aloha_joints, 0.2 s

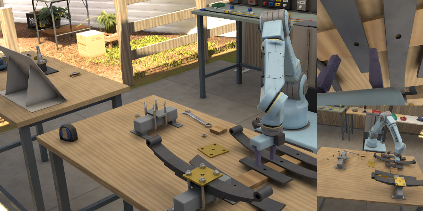R joints -19 34 14 99 -25 55 -61, 516 253 61, 1 1 -100, -100 9 -1, 56. Torso joints 475. Camera 1645 1115 824, -57 -73 -37, -77 64 -7
[-0.332, 0.594, 0.251, 1.731, -0.444, 0.969, -1.068, 0.77, 0.475]

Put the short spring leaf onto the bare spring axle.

[-0.333, 0.621, 0.245, 1.752, -0.439, 0.914, -1.045, 0.77, 0.475]
